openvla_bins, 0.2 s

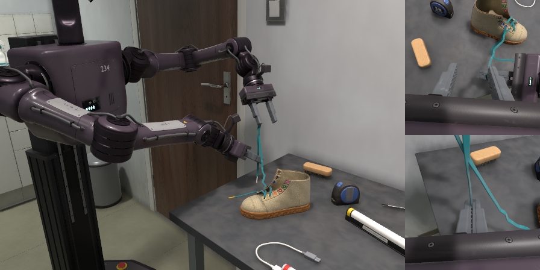R 187 81 1119, 84 41 35, 32 14 -94, 0. L 211 -49 1107, 27 92 -29, -92 16 -35, 46. Base. Camera 547, -3 -94 -35

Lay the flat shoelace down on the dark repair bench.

128 133 129 128 128 128 0 128 128 128 128 128 128 106 128 128 128
